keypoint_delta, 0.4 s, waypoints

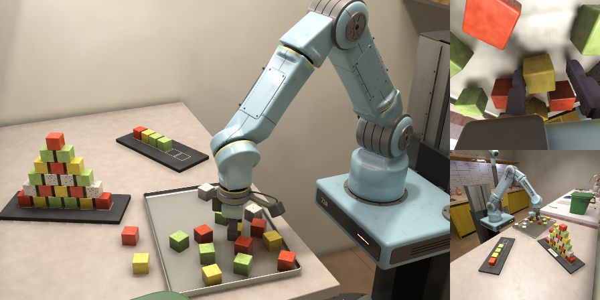R 17 637 879, -1 100 0, 20 0 98, 46. Base. Camera 1543, 0 45 89, 100 0 0

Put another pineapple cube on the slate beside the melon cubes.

R500500500504499516497499484 B500499500
